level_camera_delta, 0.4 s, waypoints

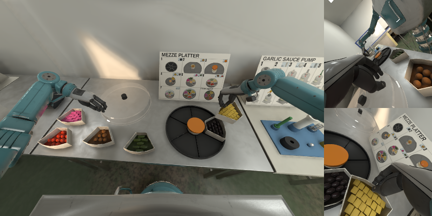R 338 455 381, 8 99 -14, -58 16 80, 0, tips 15 41 124, 23 54 125, 5 54 125. L -314 439 338, 35 94 -3, -93 35 13, 16, tips 15 -31 124, 24 -62 126, 6 -62 125. Base. Head 0 52. Camera 566, 0 78 62, 100 0 0

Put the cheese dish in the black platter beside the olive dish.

R471499517497552500500t503521491i498490496m500492496 L500500500500500500499t500500500i500500500m499500500 B500500500 E500500
